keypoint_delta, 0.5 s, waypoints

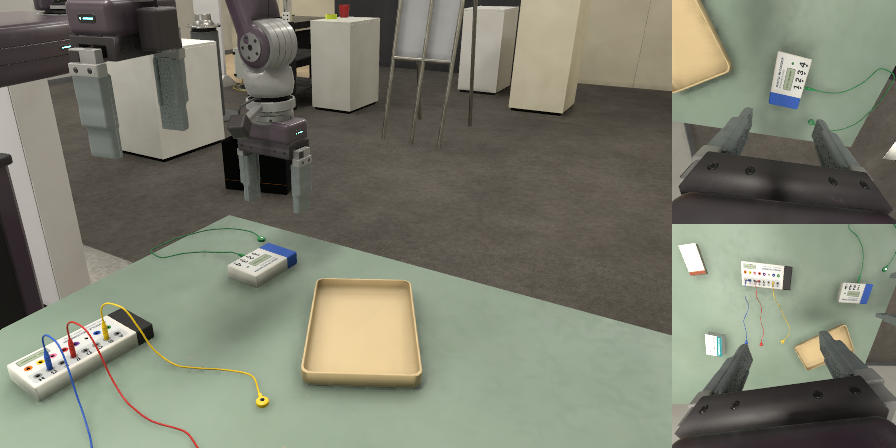R -192 143 547, 0 100 0, 36 0 93, 94. L -93 316 800, 0 100 0, -84 0 54, 84. Camera 424, 0 41 91, 100 1 0

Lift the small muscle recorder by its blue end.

R500500500500500500500500500 L499589500504500505500500498
